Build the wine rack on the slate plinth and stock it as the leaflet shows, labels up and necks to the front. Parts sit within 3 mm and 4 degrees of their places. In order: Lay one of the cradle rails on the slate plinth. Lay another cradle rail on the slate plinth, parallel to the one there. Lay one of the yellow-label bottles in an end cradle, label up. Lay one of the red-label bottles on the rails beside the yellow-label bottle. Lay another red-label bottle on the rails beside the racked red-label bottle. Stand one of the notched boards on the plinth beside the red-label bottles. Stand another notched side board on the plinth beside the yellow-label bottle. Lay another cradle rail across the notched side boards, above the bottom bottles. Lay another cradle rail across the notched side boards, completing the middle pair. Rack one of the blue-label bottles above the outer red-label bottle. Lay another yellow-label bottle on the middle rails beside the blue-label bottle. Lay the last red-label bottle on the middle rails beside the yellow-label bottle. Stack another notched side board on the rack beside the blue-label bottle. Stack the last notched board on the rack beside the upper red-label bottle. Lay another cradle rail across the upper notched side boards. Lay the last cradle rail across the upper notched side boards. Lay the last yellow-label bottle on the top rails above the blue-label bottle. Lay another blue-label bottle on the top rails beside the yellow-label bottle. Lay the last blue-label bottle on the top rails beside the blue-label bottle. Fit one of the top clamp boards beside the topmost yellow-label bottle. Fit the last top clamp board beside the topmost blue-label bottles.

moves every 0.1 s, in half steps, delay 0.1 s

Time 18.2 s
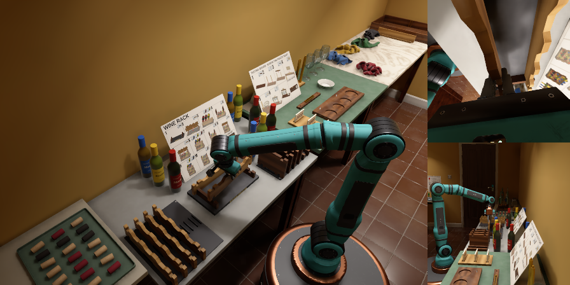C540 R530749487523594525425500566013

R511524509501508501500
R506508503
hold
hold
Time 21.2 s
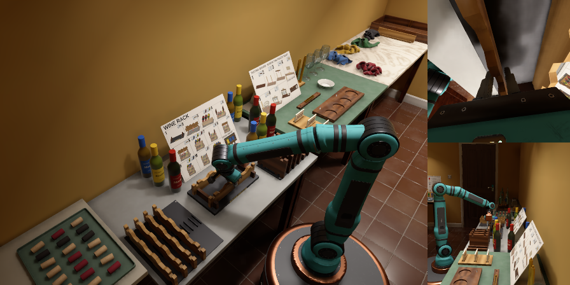C540 R532761489524594525428500570025

R488350531494498506500
R481334546491496508530
R473330565488496511500
R466334577487494512500
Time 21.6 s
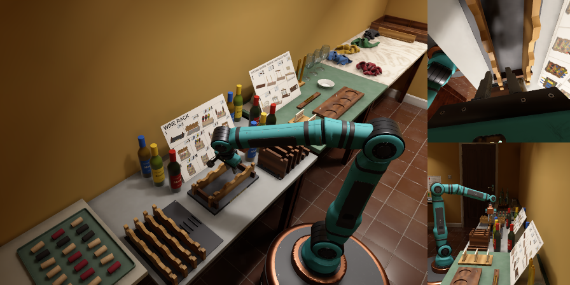C540 R530740493521595522427500569040

R461340584485494514500
R460350586485494514500
R464374576487494512500
R471402561490496509500
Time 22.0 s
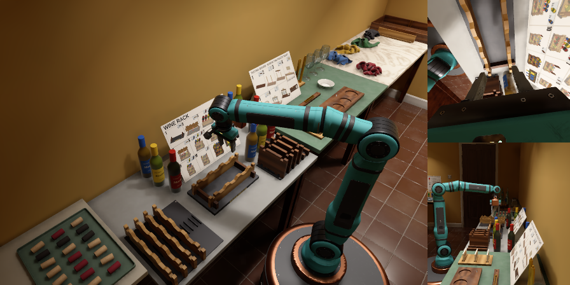C540 R524717505514598515425500567055

R482436540493496507500
hold
hold
hold
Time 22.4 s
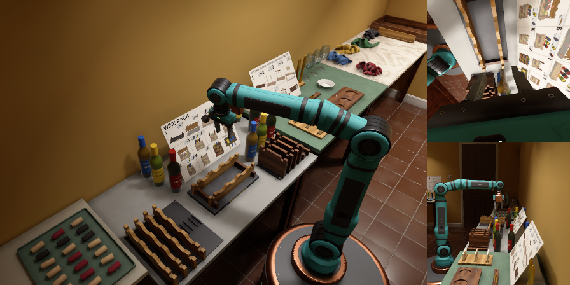C540 R520707511510599511424500565055

hold
hold
B500498500
B501491500
B502479500
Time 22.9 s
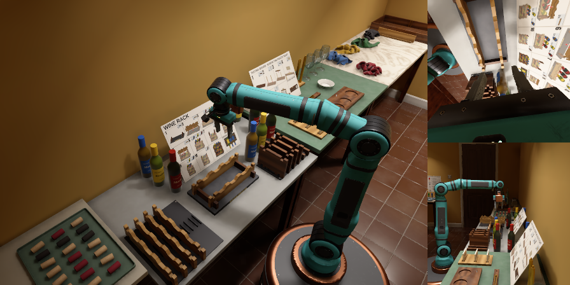C540 R521707512510599512424500565055

B503466500
B503454500
B504444500
B505437500
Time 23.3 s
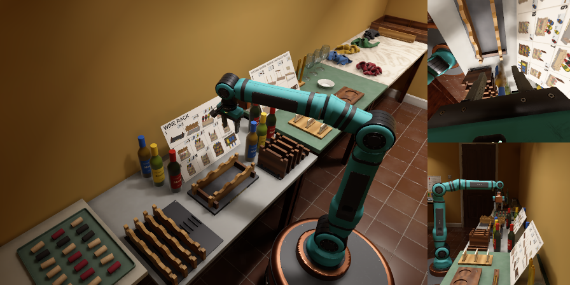C540 R531707522510599512424500565055

B505432499
B505429499
B505429500
B505432500
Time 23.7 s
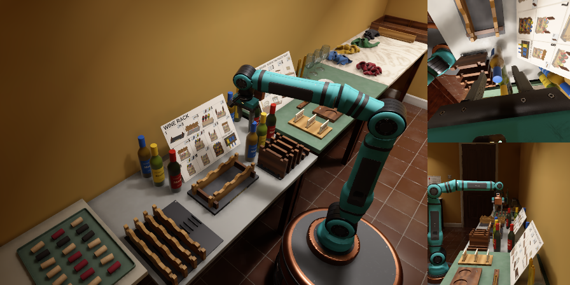C540 R550707542510599512424500565055

B505438500
B504446499
B504456499
B503467499
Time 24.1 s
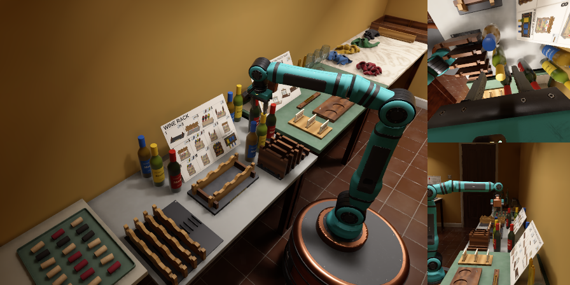C540 R566707559510599511424500565055

B502480500
hold
hold
hold
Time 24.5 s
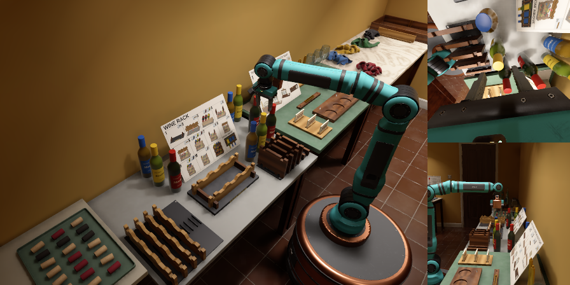C540 R571707564510599511424500565055

hold
hold
R491480489498500501500
R480460480
R468426469494498502500
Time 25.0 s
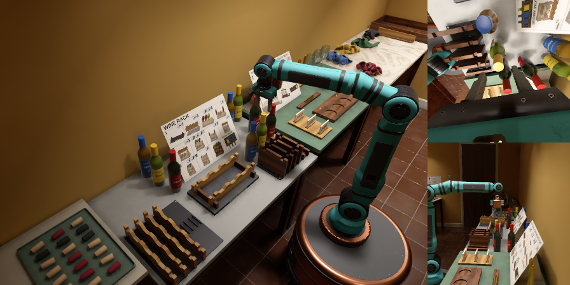C540 R571707564510599511424500565055

R467400471493496504500
R483390486490496506500
R508396509490496506500
R538430536490496506500
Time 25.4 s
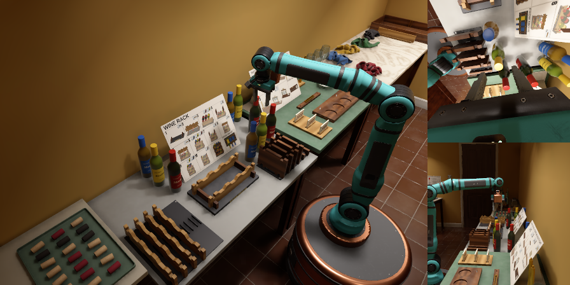C540 R566693560508599508423501564055

R558470551491496508500
R559524550491496508500
R547570536492498509500
R523608512493498508500
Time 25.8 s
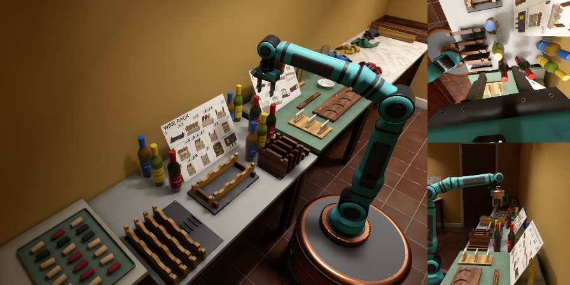C540 R572688566505600504422502563055

R502628493495498507500
R489618483497498505500
R485596481
R490558485
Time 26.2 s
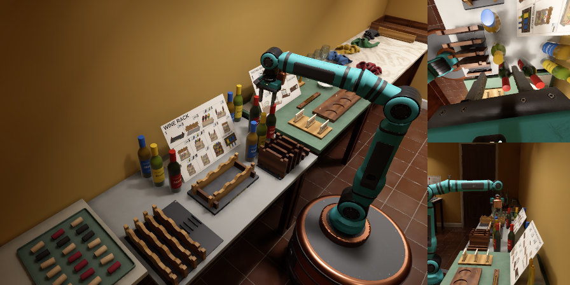C540 R574704567501600500421501562055

R495530491
hold
hold
hold
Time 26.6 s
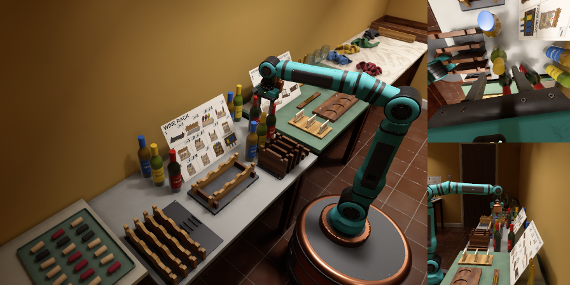C540 R572712565501600500421501561055

hold
R502520499501498502500
R502542499501496502500
R502570499
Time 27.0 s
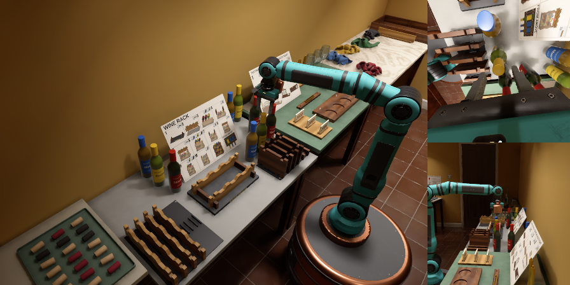C540 R572713565500600500421500561055

R502580499
R502572499
R502556499500500500460
R503532498500500500460
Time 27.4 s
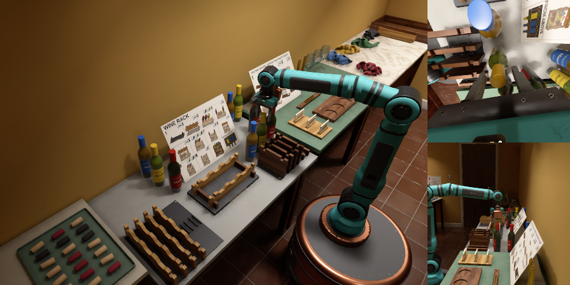C540 R572725565500600500420500560049

R502516499500500500460
R503504500500500500471
R503500500
R503482500
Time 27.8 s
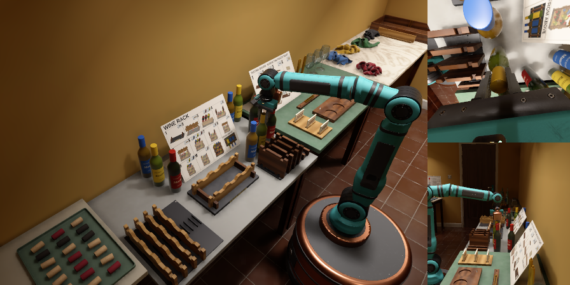C540 R572727565500600500420500560029

R502454499
R502410499
R502364496500496500500
R503336490500488500500
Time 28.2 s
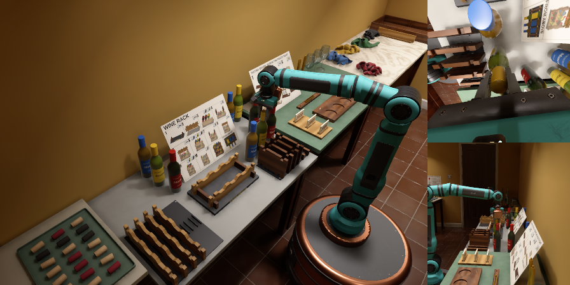C540 R572721565501600500420501560029

R503320480498474497500
R501334464495456494500
R502358450494438487500
R501396441492424484500
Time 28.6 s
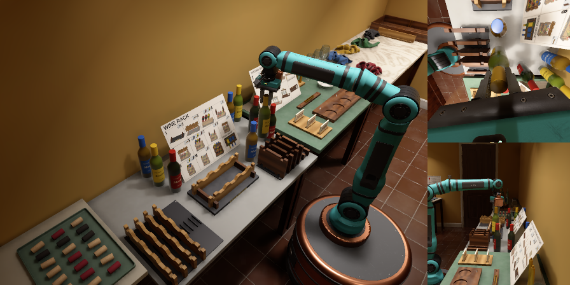C540 R572697562504600498413504549029

R501426432495416480500
R502452428496414478500
R503472425498414476500
R505488424500414472500
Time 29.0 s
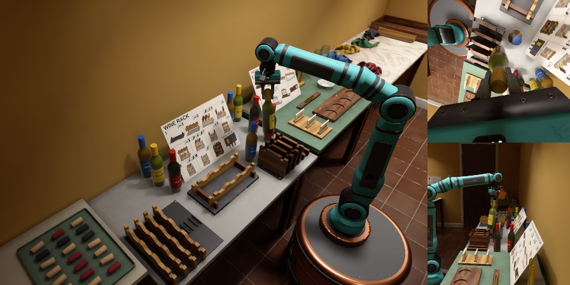C540 R572686553516599500402515509029

R503500422503414470500
R504510416506414468500
R502516411510416467500
R504524403515418465500
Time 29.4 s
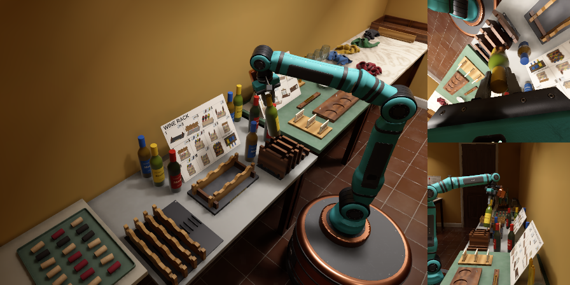C540 R572687540530594514413533463029

R503530397519420465500
R502534389526422466500
R500536382530422468500
R497536375534422471500
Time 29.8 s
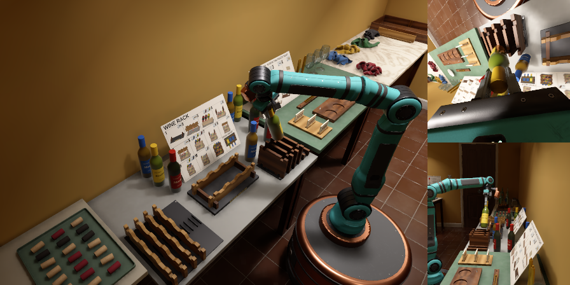C540 R572692526535587536438550440029

R493534372538422473500
R490532374539424478500
R487532379542424481500
R484538392544424486500
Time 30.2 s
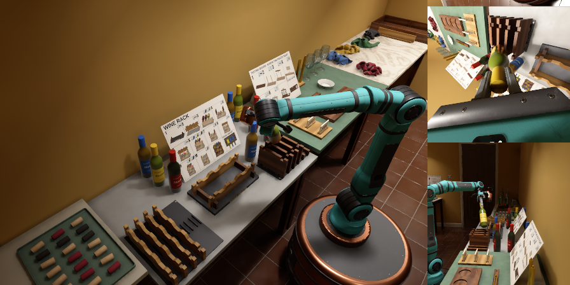C540 R571698508524573564472568433029

R481546405547424489500
R477558423548424494500
R473568441551426501500
R472580459552426506500
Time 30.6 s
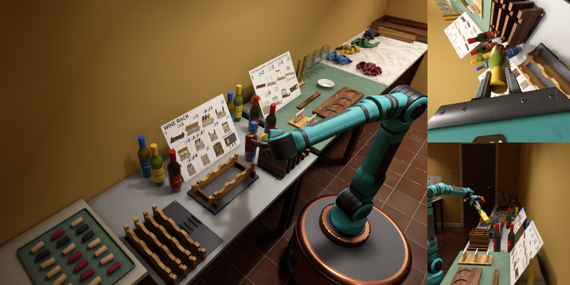C540 R567705494497555584500584445029

R471590472553428511500
R470600485552428516500
R469608492553430521500
R470614502548432525500
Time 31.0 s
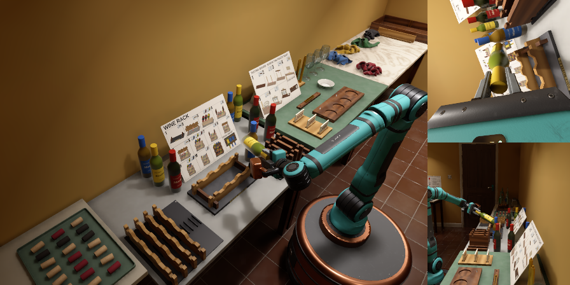C540 R562719490462531587511595471029

R473614506544436529500
R480602507534448526500
R488584507524462521500
R495554504515478514500
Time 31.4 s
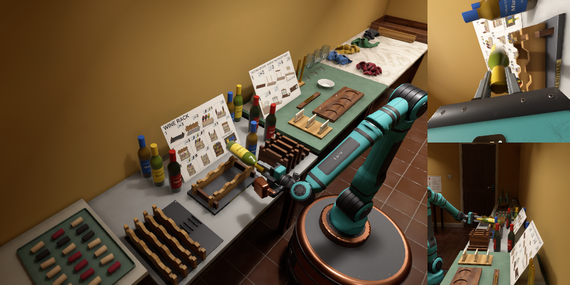C540 R558735490433506574504600495029

hold
hold
R502498504
hold
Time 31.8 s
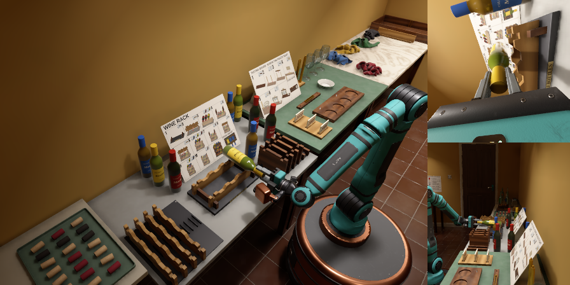C540 R557741490428503569502600498029

hold
R503502502506496502500
R503512502510490500500
R504522501511486499500
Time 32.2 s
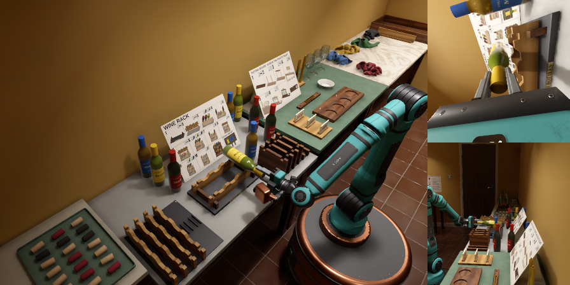C540 R557742491427503569502600498029

R505528502511486499500
R504532502508490500500
R503532503
R503530503506498502500
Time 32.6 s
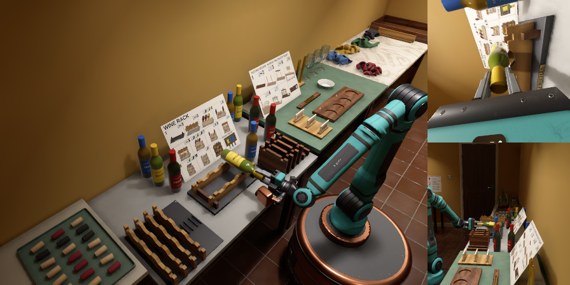C540 R557746491422502563505600502029

R504524501
R503514499507500505500
R503506500
hold
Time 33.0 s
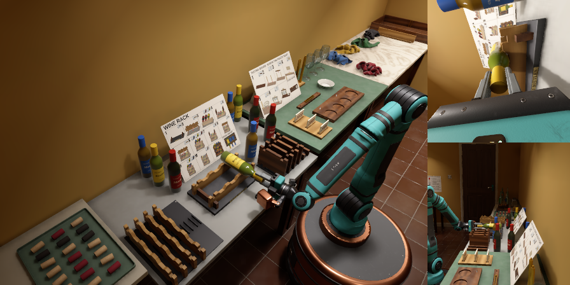C540 R557750491422499563503600505029

hold
hold
R503500501499500498521
hold
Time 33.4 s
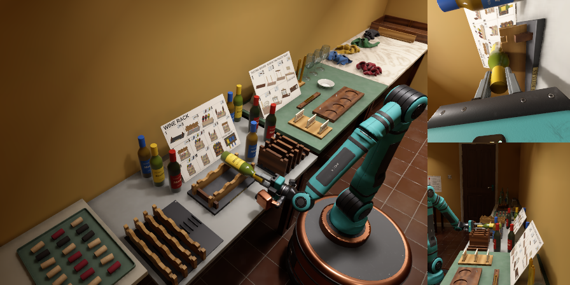C540 R557751491422499563503600505029

hold
hold
R511498492
R526498475
R551496455497502500500
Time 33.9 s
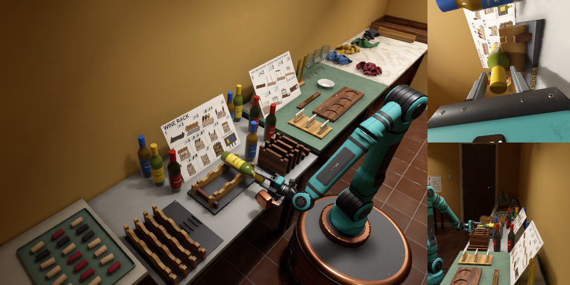C540 R557751491422500563504600504050

R580490437496506498500
R595480442491520492500
R599464468484538485500
R586450506474556477506
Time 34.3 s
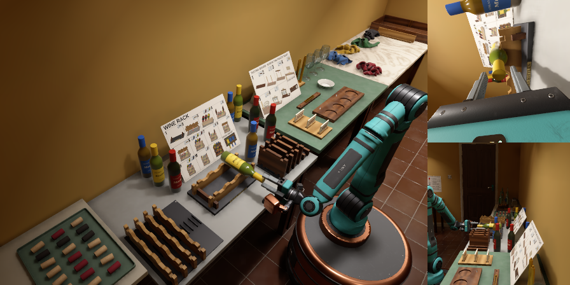C540 R566750484424502565505600503050

R572438547464572473500
R557430578453584471500
R544424598448590474500
R531422609445592479500
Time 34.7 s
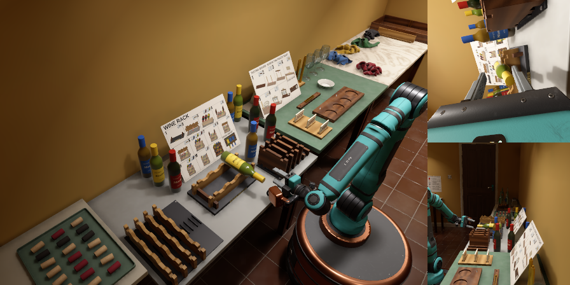C540 R578742487448520583515598485056

R524420615442594485500
R514420618444592493500
R508420620445590501500
R499420620448588507500
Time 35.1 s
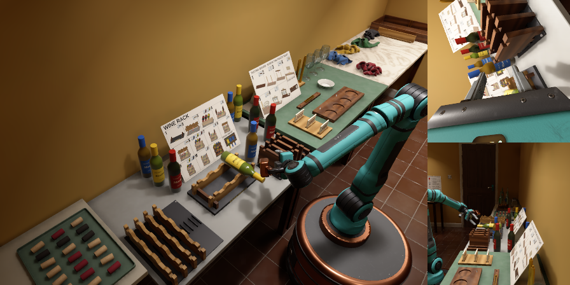C540 R581732504492548587509587452056

R487418621451584513500
R477416624453582517500
R469418628457582522500
R467422631459584525500
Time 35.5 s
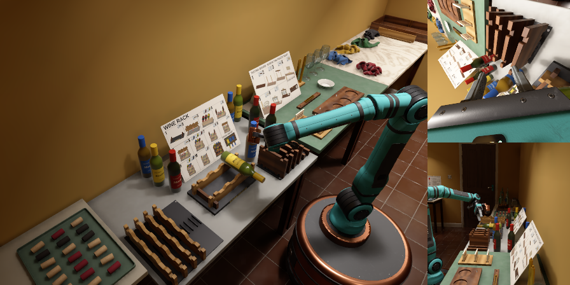C540 R580720521524570567480572433056

R468430638462586529500
R469440644466588533500
R473454653470590537500
R478468662474594540500
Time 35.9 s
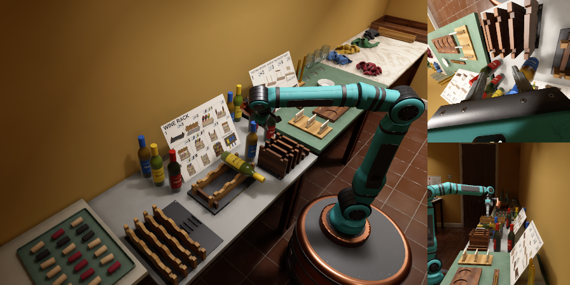C540 R575710541537585537442552437056

R480482670480596541500
R482494675486596543500
R484502680492596543500
R485510683496596541500
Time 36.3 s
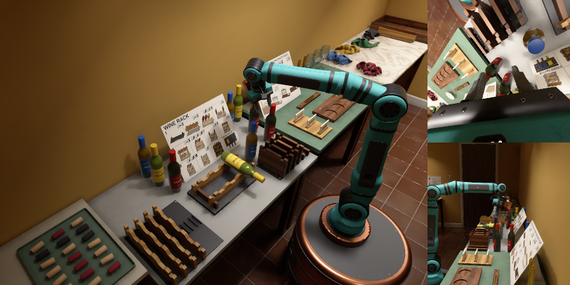C540 R571707565529595509410531469056

R489516682502592539500
R490520674505588537500
R493522648507574530500
R496520614509556523500
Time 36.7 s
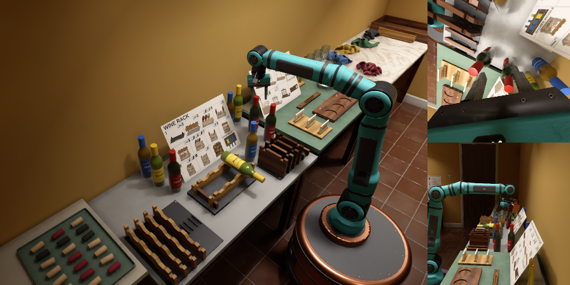C540 R568709591511599498402511514056

R498516573508536515500
R500510538
hold
hold
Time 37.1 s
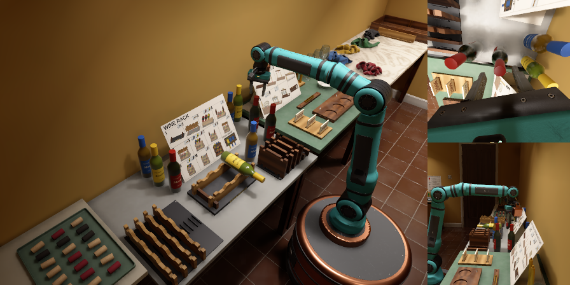C540 R568712606500600499408500539056

hold
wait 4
R499498498
hold
hold
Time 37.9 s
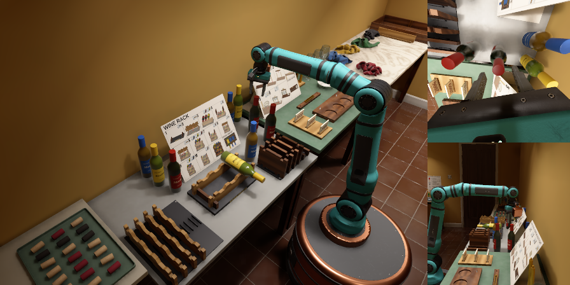C540 R568712607500600500408500539056

hold
R504520498
R504542498
R504568500
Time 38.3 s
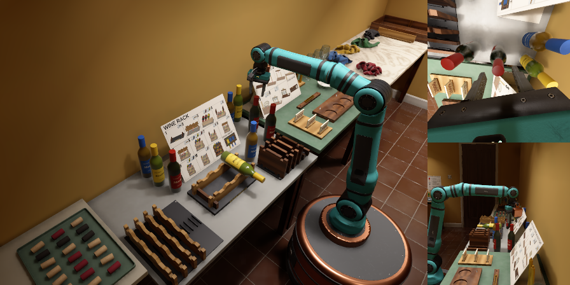C540 R568713606500600500408500539056

R503580501
R502572499
R502554499500500500460
R502532499500500500460
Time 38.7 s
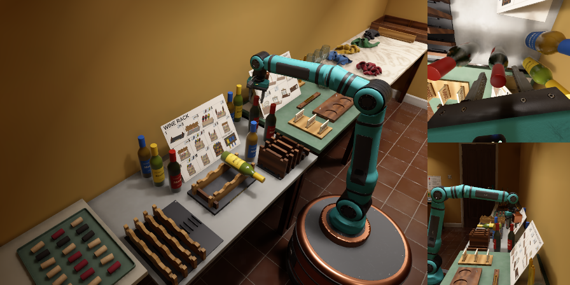C540 R568724607500600500408500539056

R502514499500500500460
R502506499500500500467
R502500499
R500482500
R500458500
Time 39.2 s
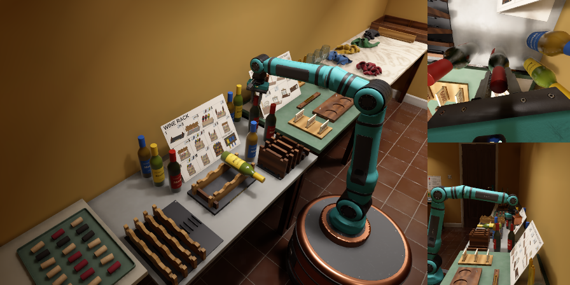C540 R568727607500600500408500539029

R502426499
R502400495500498500500
R493400479498488496500
R481424460497474493500
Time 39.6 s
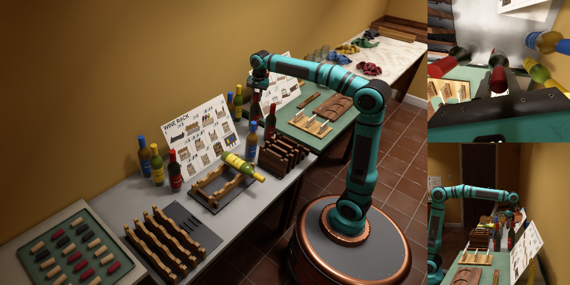C540 R568720607500600500408501539029

R465450432496456484500
R454468408496440478500
R447478393497428471500
R444482384497420470500
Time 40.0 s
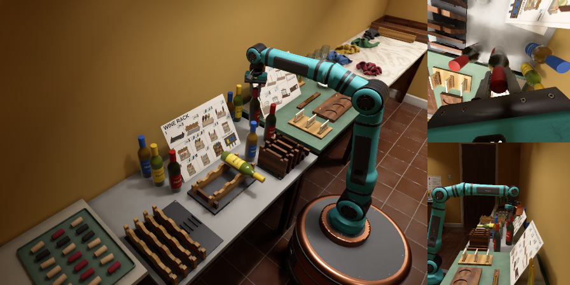C540 R563710597509600499402510518029

R441486383500418470500
R442486384503418470500
R442488385508418469500
R443490386510418467500
